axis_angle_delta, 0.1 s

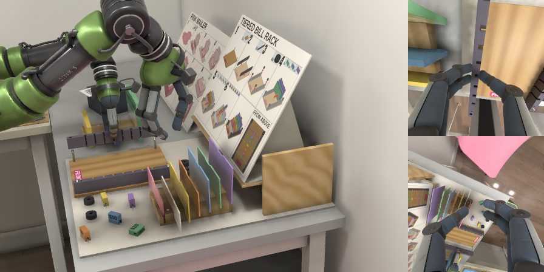R 559 -350 269, 0 0 -100, -88 -48 0, 26, tips 0 -22 145, 12 21 146, -12 21 146. L 505 102 87, 0 9 -100, -2 -100 -9, 8, tips 0 12 144, 12 -13 146, -12 -13 146. Base. Camera 352 -1324 691, 25 88 -41, 95 -29 -5

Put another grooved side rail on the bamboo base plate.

right position: 0.0 0.0 0.0; gripper: 2.6; thumb: 0.0 0.0 0.0; index: 0.0 -0.1 0.0; middle: 0.0 0.0 0.0
left position: 0.0 -0.1 -0.5; rotation: 0.94 0.17 0.29 0.8; gripper: 0.0; thumb: 0.0 -2.2 -1.1; index: 0.0 2.1 -1.0; middle: 0.0 2.2 -1.0
base: 0.0 0.0 0.0
